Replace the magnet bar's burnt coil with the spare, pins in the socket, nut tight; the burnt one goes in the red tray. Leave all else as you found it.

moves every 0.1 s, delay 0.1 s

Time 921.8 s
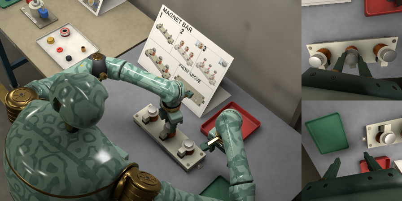C551 R559827445500600500433499574072e562793375 L516839487500600500528500404037e449779513

L497500499500556500500
L497500499500557501500
L497500500500556501500e499515496
L497500500500556501500
L497500500500557501500
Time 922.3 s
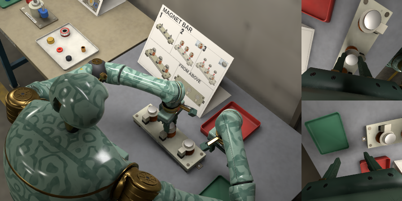C551 R559827445500600500433499574072e562793375 L516839487500600500431500427037e448785512

L498500500500557501500
L498500500500557501500
L498500500500557501500
L498500500500556501500
L498500500500556501500e500512494
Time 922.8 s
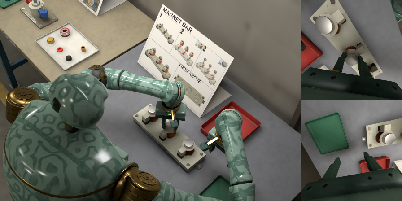C551 R559827445500600500433499574072e562793375 L516839487500600500406500533037e447792509

L498500500500557501500
L499500500500555500500
L499500500500556500500
L499500500500555500500
L499500499500556500500e500511492
